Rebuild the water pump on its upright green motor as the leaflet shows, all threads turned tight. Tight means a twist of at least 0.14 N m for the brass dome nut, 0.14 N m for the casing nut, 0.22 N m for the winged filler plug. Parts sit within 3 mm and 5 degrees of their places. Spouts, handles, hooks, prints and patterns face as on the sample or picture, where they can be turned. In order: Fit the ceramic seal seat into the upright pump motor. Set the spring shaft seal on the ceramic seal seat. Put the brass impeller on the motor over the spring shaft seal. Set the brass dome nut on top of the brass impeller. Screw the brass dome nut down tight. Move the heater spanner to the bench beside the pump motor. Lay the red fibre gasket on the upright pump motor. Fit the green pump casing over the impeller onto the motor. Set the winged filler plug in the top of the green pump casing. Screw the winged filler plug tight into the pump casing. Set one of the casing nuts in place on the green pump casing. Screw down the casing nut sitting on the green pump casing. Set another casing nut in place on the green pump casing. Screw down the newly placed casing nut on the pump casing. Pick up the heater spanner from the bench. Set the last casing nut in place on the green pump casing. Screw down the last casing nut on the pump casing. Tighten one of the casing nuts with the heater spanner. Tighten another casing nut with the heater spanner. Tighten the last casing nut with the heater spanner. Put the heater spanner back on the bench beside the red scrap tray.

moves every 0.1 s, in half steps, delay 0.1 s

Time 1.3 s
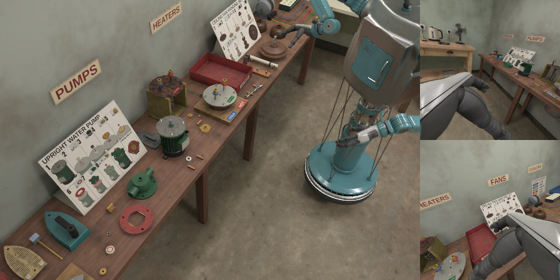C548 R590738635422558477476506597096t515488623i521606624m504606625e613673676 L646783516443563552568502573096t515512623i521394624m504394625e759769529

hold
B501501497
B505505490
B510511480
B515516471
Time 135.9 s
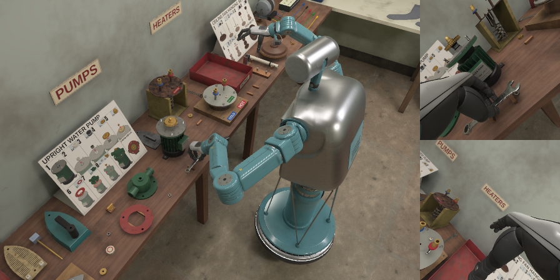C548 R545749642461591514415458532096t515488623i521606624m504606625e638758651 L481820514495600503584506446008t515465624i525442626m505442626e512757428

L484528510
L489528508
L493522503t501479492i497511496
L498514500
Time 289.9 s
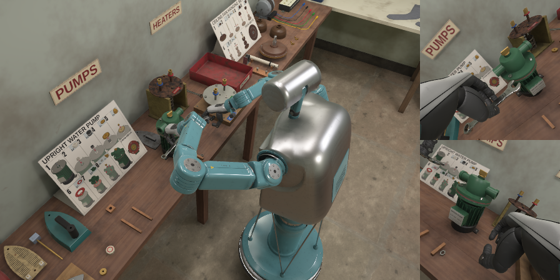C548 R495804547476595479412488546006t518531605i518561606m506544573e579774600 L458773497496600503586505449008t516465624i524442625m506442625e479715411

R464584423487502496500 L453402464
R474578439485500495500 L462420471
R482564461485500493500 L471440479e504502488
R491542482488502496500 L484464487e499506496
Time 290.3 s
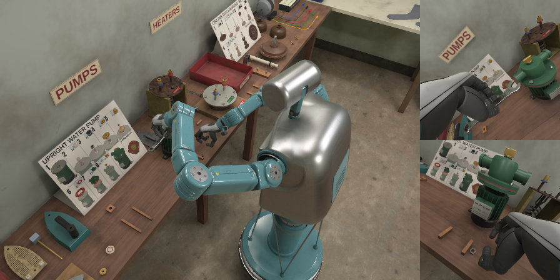C548 R488821532480593469412497548011t517528607i518565608m506543575e571785588 L449754490496600503586505449008t516465624i524442625m506442625e483713403

R497524493 L493484495
R500510500498500500500 L496494497
L498498500
L500500500
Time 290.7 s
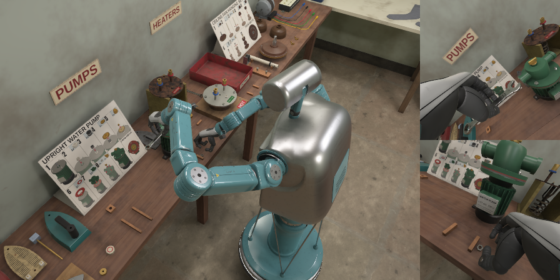C548 R487825530481592466413500549011t517528607i518565608m506543575e571788586 L447750488496600503586505449008t516465624i524442625m506442625e483714403

hold
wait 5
R495514491500492500500
R489530482500486500500
R489538482500486500500
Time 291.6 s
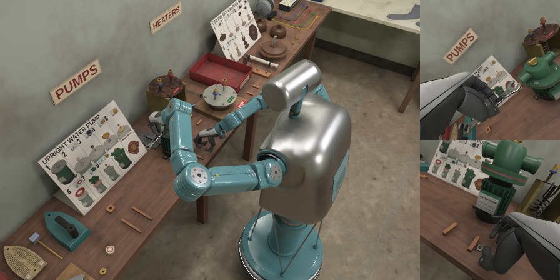C548 R487826530482592465412500547011t517528607i518565608m506543575e571788586 L447750488496600503586505449008t516465624i524442625m506442625e483714403

R494536487500490500500e495506493
R497530493500494500500
R498522498
R500512500
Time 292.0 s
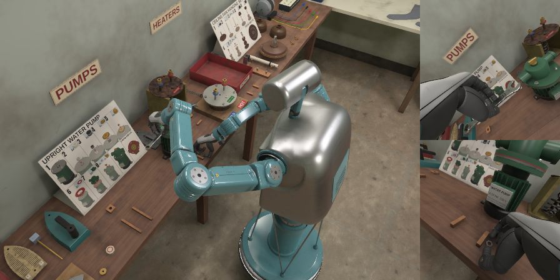C548 R485834527485592464408500540011t517528607i518565608m506543575e570789584 L447750488496600503586505449008t516465624i524442625m506442625e483714403

hold
Rt500504500i500495500
hold
Rt500504501
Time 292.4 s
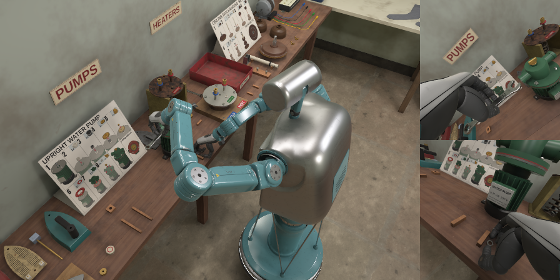C548 R485834527484592464408500539010t518529606i518565607m506543575e570790584 L447750488496600503586505449008t516465624i524442625m506442625e483714403

Rt499503501i500496501
Ri500496501
Ri500496501
R502510500t499503500i500495500
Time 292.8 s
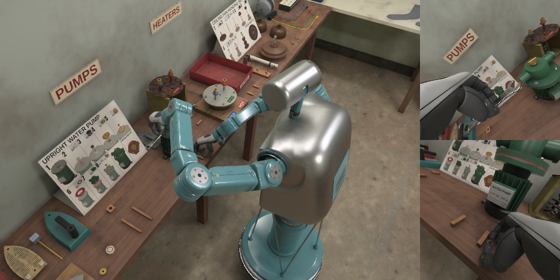C548 R485834527484592464408500539004t518533606i518560608m506543575e570790584 L447750488496600503586505449008t516465624i524442625m506442625e483714403

Rt499500499i500499499
Rt500503498i501496498m500500498
Rt500506497i501493496m500500497
Rt500508497i501492496m500500497
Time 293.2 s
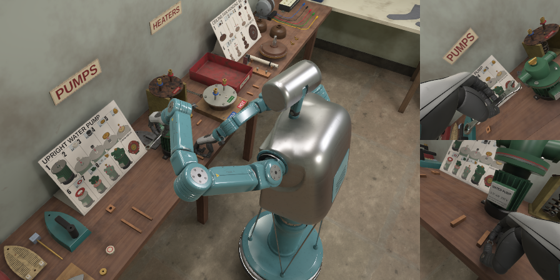C548 R485834527484592464408500539002t518534605i519558607m506543574e570790584 L447750488496600503586505449008t516465624i524442625m506442625e483714403

Rt500508497i501491496m500500497
Rm500500497
Ri502491496m500500497
Rm500500497
R502504500
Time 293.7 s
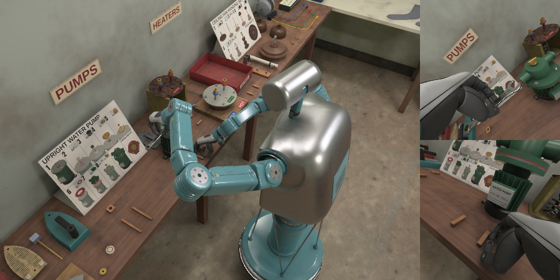C548 R485834527484592464408499539002t518534606i518558607m506543569e570790584 L447750488496600503586505449008t516465624i524442625m506442625e483714403

R502496500m500500497
R504486503
R505472509500504500500t500507497i500493496m500500497
R509460530500514500500t500504498i500495498m500500497
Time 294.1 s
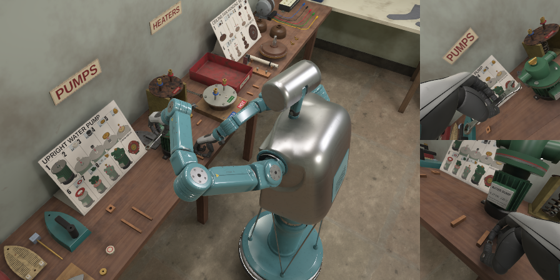C548 R485833527485592464408500539002t518534606i519558608m506543566e570789584 L447750488496600503586505449008t516465624i524442625m506442625e483714403

R519450558500526500500t500503498i500496498m500501498
R529444582500534500500e534476542
R533438593500538500500t500504498m500502499e537470545
R535434597500542500500t500505498i501495497m500501499e536470540
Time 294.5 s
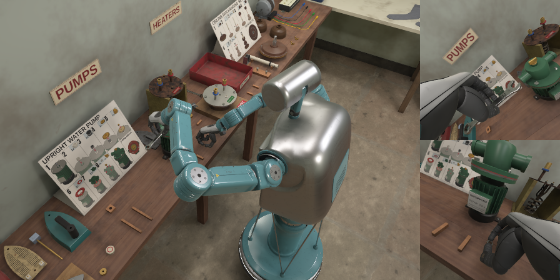C548 R489823538479592467416500554002t518534606i518558608m506544563e575786590 L447750488496600503586505449008t516465624i524442625m506442625e483714403

R535434597500542500500t500506497i501494496e535470536
R535436597500542498500i502493496e531468533
R532434599500542498500t501508496i502492495e527466531
R532434599500542500500i502491495e528464529
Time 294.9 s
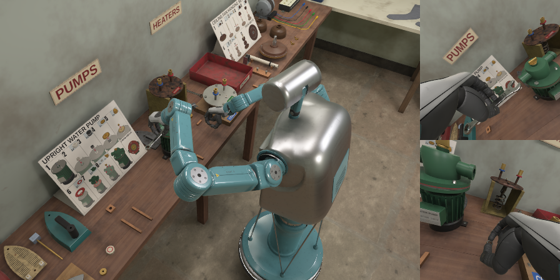C548 R496809559470592475436500577002t518534606i518558608m506545563e582779598 L447750488496600503586505449008t516465624i524442625m506442625e483714403

R535436597500542500500e526464527
R535434597500542500500t501510496i501490495e523464522
R533434597500542498500e519464519
R533436597500542498500e515462517
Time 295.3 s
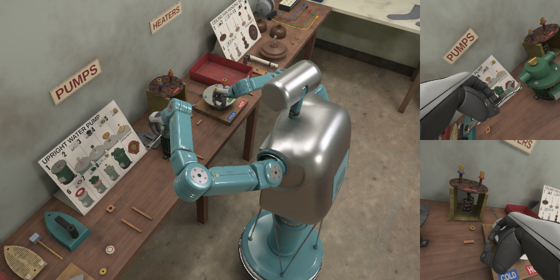C548 R504795581463592485463500593002t518534606i519558608m506545563e589772604 L447750488496600503586505449008t516465624i524442625m506442625e483714403

R533436597500542500500e514464514
R531436594502542500500t500507496i501493496e512462514
R532438590502540498500t500504498i501495498e514446516
R526446579500534498500e515438517
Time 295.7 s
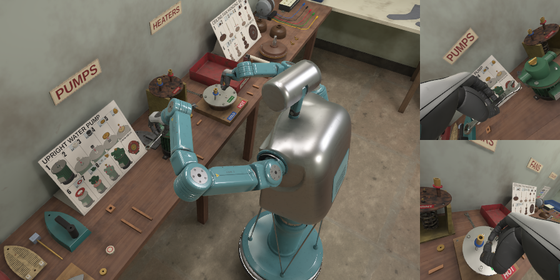C548 R511781602461592497493500600002t519534607i518558608m506545563e592764607 L447750488496600503586505449008t516465624i524442625m506442625e483714403

R521458560500526500500e513448510
R512474536500518500500i501495497e507468505
R506490515e504486503
hold
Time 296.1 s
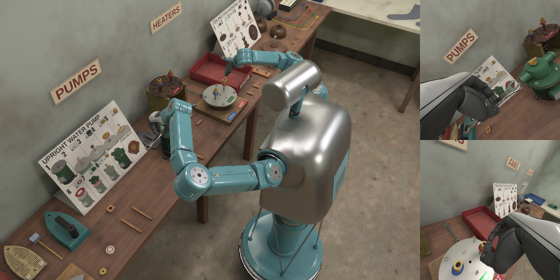C548 R515772615461592505514501599002t518534607i518557609m506545563e595753610 L447750488496600503586505449008t516465624i524442625m506442625e483713403

R500500500502500500500
hold
hold
B500503500
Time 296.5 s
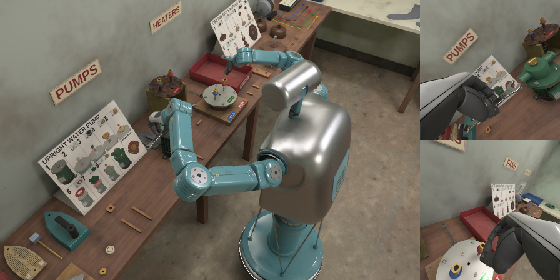C548 R516771616461592506515500599002t518534607i518557609m506545563e595753610 L447750488496600503586505449008t516465624i524442625m506442625e483714403

B500510500
R498500498 B500520500
B500531501
B500541501
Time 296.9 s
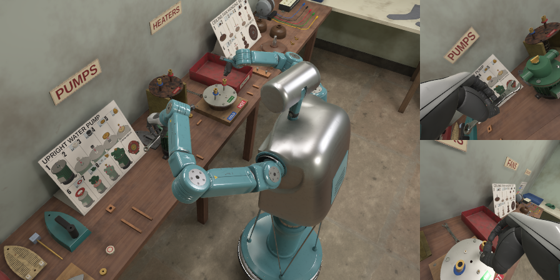C548 R513772612461592506514500599002t518534607i518557609m506545563e593753606 L445750485496600502586505449008t516465624i524442625m506442625e481714399

B500549501
B500556501
B500561501
B500563501
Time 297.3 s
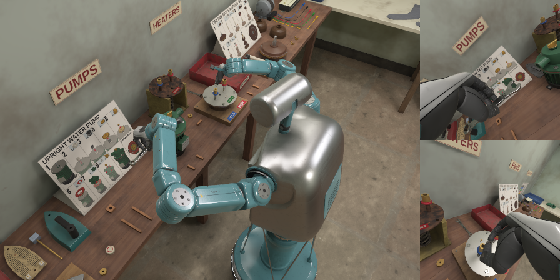C548 R501772594461592506514500599002t518534607i518557609m506545563e581753588 L433750467496600502586505449008t516465624i524442625m506442625e470714381

B500564501
B500565501
B500563501
B500558501
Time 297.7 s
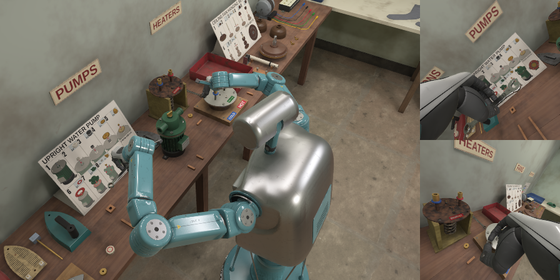C548 R486772569461592506514500599002t518534607i518557609m506545563e565753564 L418750442496600503586505450008t516465624i524442625m506442625e454714356

B500553501
B500546500
B500537500
B500528501
